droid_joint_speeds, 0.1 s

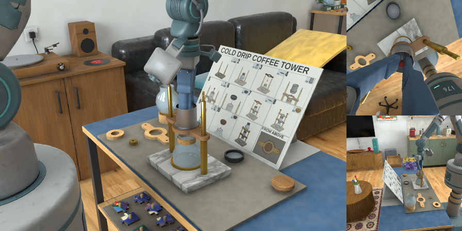R joints -11 26 115 2 41 -126, 496 94 203, -4 2 -100, -71 -71 1, 11. Torso joints 202. Base. Camera 44 -644 542, 45 80 -39, 86 -50 -4

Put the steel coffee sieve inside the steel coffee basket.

[0.00, 0.00, 0.00, 0.00, 0.00, 0.00, 0.71, 0.000, 0.000, 0.000, 0.00]
